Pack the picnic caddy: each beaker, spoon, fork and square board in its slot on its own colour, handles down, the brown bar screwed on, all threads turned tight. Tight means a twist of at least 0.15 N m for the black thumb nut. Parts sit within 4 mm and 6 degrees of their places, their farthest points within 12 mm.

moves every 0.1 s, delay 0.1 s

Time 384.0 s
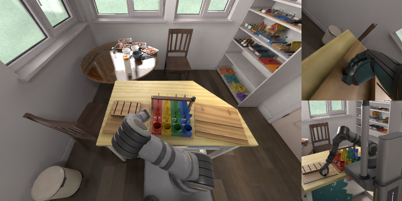C551 R462677326500600500400500507030t513517604i518560605m504560605e486572276 E500552

Rt500504500i500496500m500495500
Rt500504500i500496500m500495500
Rt500499500i500496500m500499500
Rt500501500i500499500
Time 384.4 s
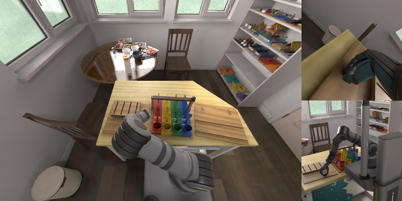C551 R462677326500600500400500507024t513520605i518557605m504555606e486572276 E500552

Rt500506499i500498499m500498499
Rt501511498i500496499m500497499
Rt500509498i500497499
Ri500496499m500496499
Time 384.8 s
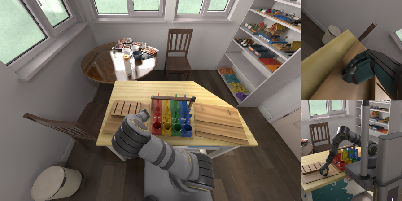C551 R462677326500600500400500507022t513520605i518556605m504556605e486572276 E500552

hold
hold
R501499501
R501498501
